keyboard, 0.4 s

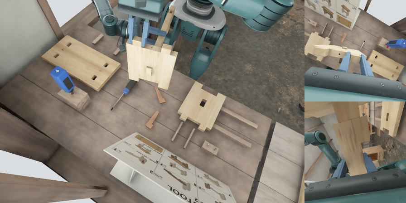R 66 500 526, 96 1 -29, -1 100 -1, 44. L -21 391 404, -10 95 -31, -96 0 28, 28. Base. Camera 750, 5 89 45, 100 -6 0

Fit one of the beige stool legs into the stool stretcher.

R> x10 L> d8 w27 x10
